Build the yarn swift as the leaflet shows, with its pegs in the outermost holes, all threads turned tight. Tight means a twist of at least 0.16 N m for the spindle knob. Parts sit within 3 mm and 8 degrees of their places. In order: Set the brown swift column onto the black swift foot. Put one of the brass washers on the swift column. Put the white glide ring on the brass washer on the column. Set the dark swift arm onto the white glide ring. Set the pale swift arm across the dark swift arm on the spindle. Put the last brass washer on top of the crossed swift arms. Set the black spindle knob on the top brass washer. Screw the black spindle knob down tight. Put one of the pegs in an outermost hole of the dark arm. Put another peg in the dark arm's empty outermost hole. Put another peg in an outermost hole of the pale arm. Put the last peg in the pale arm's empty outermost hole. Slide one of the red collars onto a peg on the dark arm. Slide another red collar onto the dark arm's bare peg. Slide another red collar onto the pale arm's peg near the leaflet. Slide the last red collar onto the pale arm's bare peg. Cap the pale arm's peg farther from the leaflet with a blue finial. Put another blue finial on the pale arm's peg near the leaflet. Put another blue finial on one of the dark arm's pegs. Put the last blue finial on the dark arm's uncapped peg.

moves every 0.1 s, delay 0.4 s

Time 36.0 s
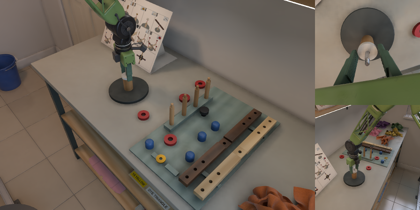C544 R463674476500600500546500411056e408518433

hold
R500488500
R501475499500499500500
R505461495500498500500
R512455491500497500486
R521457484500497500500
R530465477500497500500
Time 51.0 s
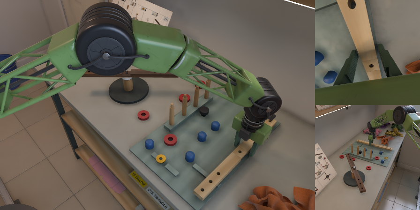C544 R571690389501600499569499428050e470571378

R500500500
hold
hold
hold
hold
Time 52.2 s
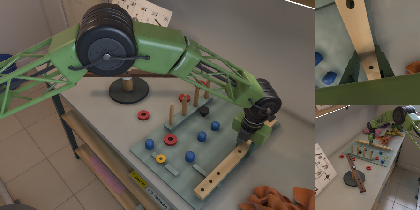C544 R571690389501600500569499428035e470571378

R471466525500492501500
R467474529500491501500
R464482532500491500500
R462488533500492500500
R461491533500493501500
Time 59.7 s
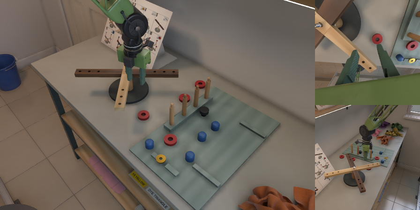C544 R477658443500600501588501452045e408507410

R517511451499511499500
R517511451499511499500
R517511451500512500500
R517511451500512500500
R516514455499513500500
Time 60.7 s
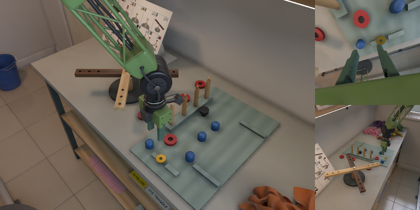C544 R496672387500600500554500416045e429515377

R499504500
R500502501
hold
hold
R500507500
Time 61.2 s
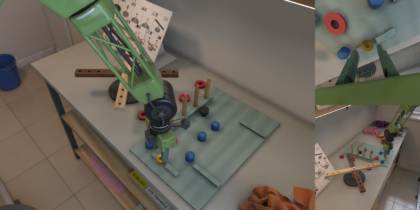C544 R498683380500600501546500411045e436522373

R500515500
R500517500
R499514500
R500509500
R501506500
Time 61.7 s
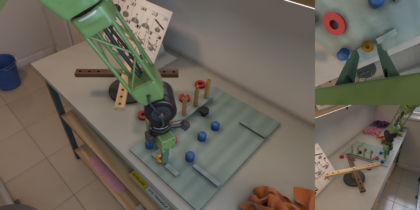C544 R498686380500600501546500411045e438524374

R500503500
hold
hold
R500503500500500501490
R500503500500500501490
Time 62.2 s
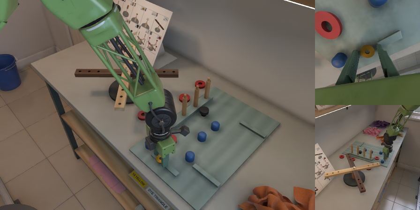C544 R498690380501600500546500411045e441527374

R500502501500500500487
hold
hold
hold
hold
hold
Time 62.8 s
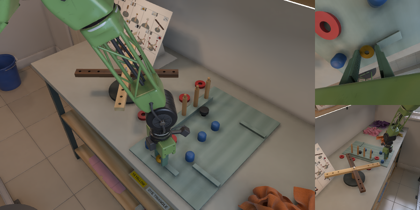C544 R498691380500600500546500411031e441527374

R499489500
R499476502
R496462509
R493456519
R488460530
R485470539
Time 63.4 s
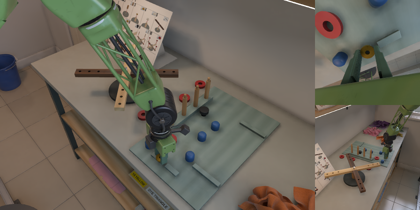C544 R498688381500600500546500411031e440526374

R484480546
R482486549
R481491551
R481492551
R481492550
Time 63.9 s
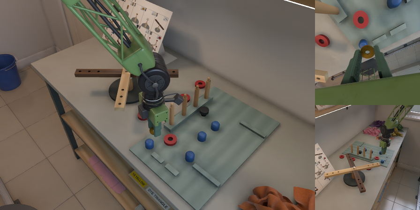C544 R492668396500600500546500411031e425513381

R482492550
R482493551
R481493551
R481493550
R481492550
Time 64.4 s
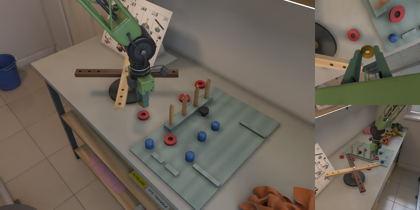C544 R482663424500600500546500411031e416509397

R481492550501500499500
R482493550
R482495548
R483498545
R488504532
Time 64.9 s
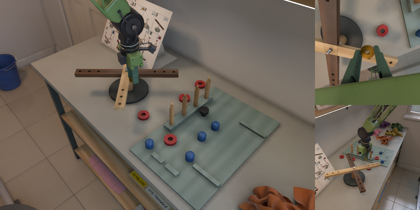C544 R470658456501600500546500411031e405507416

R494510517
R498509507
R499504502
hold
hold
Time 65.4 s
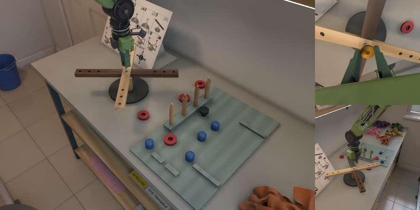C544 R463658475501600500546500411031e401509427

hold
hold
R500505499
R500509499
R500511500
R500511500
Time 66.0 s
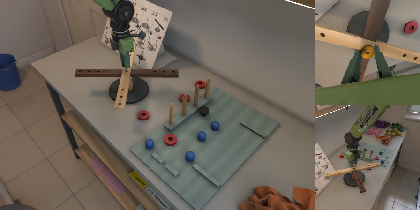C544 R463660476501600501546500411031e401510429

R500511500
R500509500
R500505500
R500502500
hold
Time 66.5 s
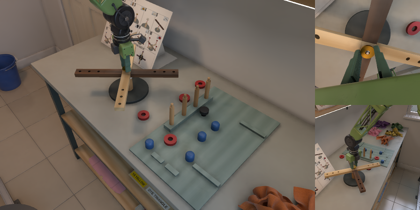C544 R463666476501600501546500411031e404513430

hold
R500500500500500500507
hold
hold
hold
hold
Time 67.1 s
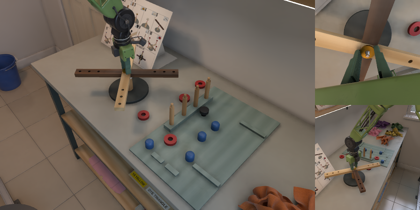C544 R463667476501600501546500411031e405514431

hold
R500490500500498500500
R502479499500496500514
R510471495501491499500
R518472491501487499500
R521480490501485498500
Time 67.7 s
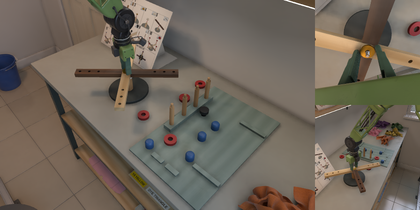C544 R463667476501600501547500412038e405514431

R520489491502484498500
R524495489502483499500
R529496486502483499500
R533498484502483498500
R536498482502482498500
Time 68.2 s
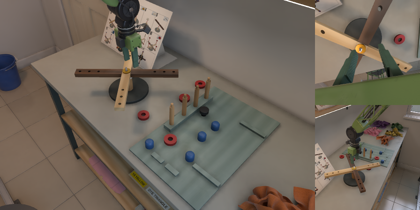C544 R470654472503600503565500424052e402509424

R538498481502483499500
R538499481502483498500
R538500482502482498500
R538499481502482499500
R538498481502483499500
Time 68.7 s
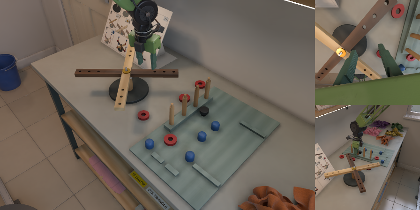C544 R490652462503600509588501453052e412512415

R537499481502483499500
R537499482503483500500
R537500482503483500500
R534501483503482499500
R530503484502482499500
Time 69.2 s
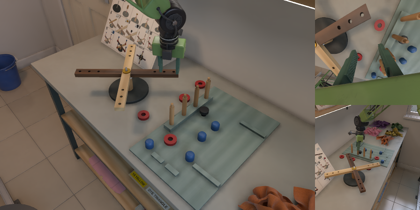C544 R509651453502599513598501482052e422518409

R527506486502483500500
R524510489503483500500
R521513489503483500500
R519517489502483500500
R517524491502483501500
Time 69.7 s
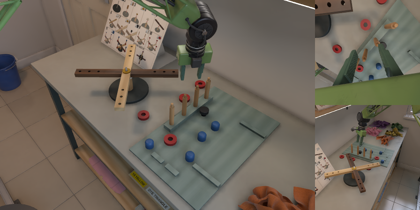C544 R529652442496598518598501519052e438530401

R515530492502483501500
R510534494502483501500
R505534497502484501500
R502528499502488501500
R501520499501492500500
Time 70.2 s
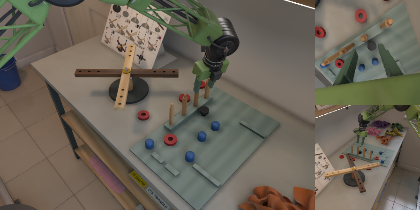C544 R540664437488597520586500551052e451544398

R499510499500495500500
R499505500500498500500
hold
hold
hold
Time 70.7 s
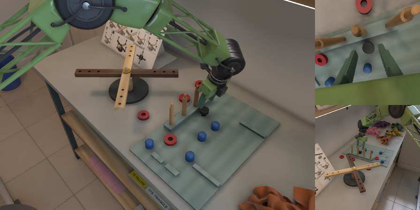C544 R541676436483597519574500567052e457554398

hold
R500508500
R500516501
R501522501
R500523500
R500520500
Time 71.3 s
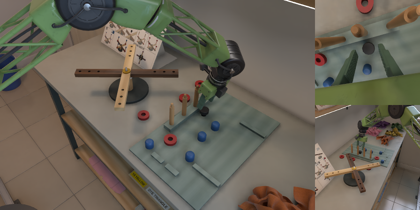C544 R541677436483597519574500568052e457555398

R500513500
R500506500
hold
hold
R500500500500500500477
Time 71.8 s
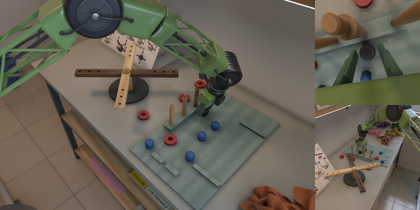C544 R541689436482597519574500568052e461561400

hold
hold
hold
hold
hold
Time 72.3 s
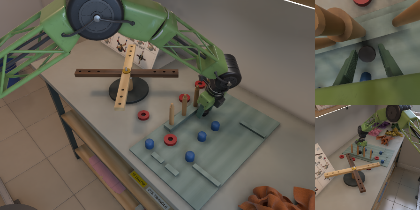C544 R541690436482597519574500568048e461562400

hold
R500500500500500500490
hold
hold
hold
hold
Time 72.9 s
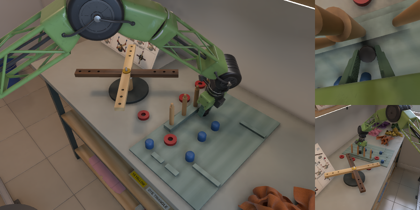C544 R541690436482597519574500568036e461562400

R500489500500501500500
R500476500500502500500
R499461500500505500500
R498453501500509500500
R495449502500512500500
R492448503500512500500
R487451504501511500500
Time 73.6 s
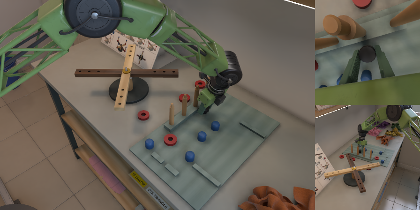C544 R541683436483597520575500566036e458556399

R480455505501511501500
R471467507500510501500
R463480509500508500500
R459491510500509500500
R459500509500510500500
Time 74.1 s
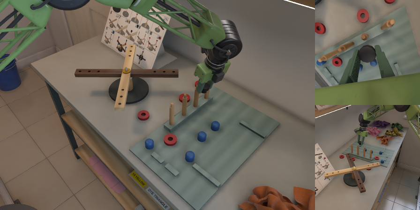C544 R536655438488596524588499548036e444536396

R469515507500509501500
R480525504500508501500
R492523502500505500500
R497512501500503500500
R500505500
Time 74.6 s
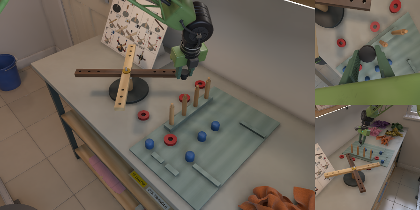C544 R517648442492596525595499532036e431522397

hold
hold
hold
B500501501
B496509506
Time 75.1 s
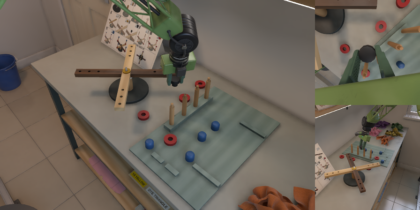C544 R512657443494596526597500524036e431522399

B491522516
B487534523
B486537525
B489530520
B495515510
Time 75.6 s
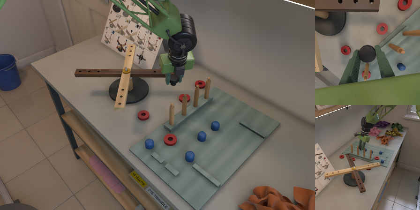C544 R509657448493596526597500525036e430522401

hold
hold
hold
hold
hold
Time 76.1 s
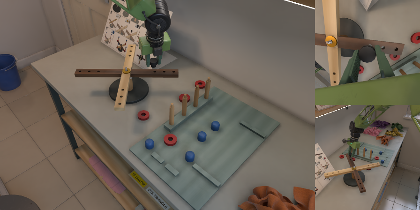C544 R492657474492597525595499532036e415522423

hold
R492498501500502500500
R483497502500505500500
R471493504500509500500
R462492506500511500500
R457491506500512500500
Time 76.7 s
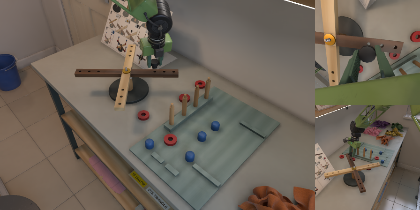C544 R492657473492596525595500531036e415522422

R458492505500513500500
R464497505500512500500
R472501504500511501500
R484507502500508501500
R494509501500505500500
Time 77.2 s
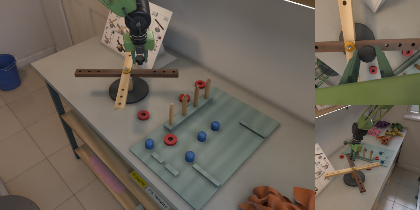C544 R476654476497596527599499514036e403512423

R498507500
R500503500
hold
hold
R500500500
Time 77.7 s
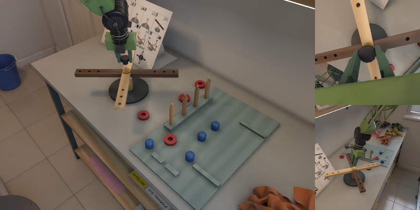C544 R463655477502596527600499496036e395507425

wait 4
R500500499
hold
hold
hold
R501505500
